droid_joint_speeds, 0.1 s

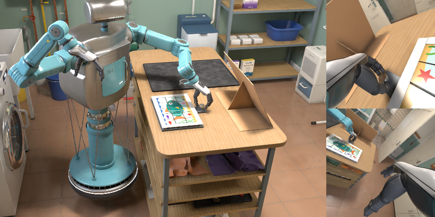R joints -2 92 65 113 110 -100 9, 360 -400 363, 0 0 -100, 92 38 0, 96, tips 15 -12 123, 21 106 124, 4 106 125. L joints 83 30 -81 89 39 -82 81, 626 166 36, 0 0 -100, -94 -34 0, 34, tips 15 -22 124, 24 -71 125, 6 -72 125. Torso joints 239. Base. Camera 1395 -1398 1050, -47 72 -52, 83 56 2

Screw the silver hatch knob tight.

[0.00, 0.00, 0.00, 0.00, 0.00, 0.00, -0.01, 0.00, 0.000, 0.000, 0.000, 0.000, 0.000, 0.000, 0.000, 0.000, 0.000, -0.01, 0.00, 0.01, 0.01, -0.01, 0.02, 0.04, 0.64, 0.000, 0.000, 0.000, 0.000, 0.000, 0.000, 0.000, 0.000, 0.000, 0.000, 0.000, 0.000, 0.00]
